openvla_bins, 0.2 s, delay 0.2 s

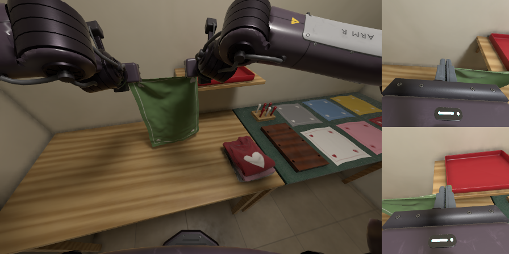R 21 -208 465, -18 -34 92, 98 -14 14, 2. L -214 -175 432, -18 -34 92, 98 -14 14, 1. Base. Head 0 45. Camera 642, 0 -70 -71

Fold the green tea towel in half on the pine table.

130 142 132 111 129 125 0 131 142 131 111 128 126 0 128 128 128 128 128
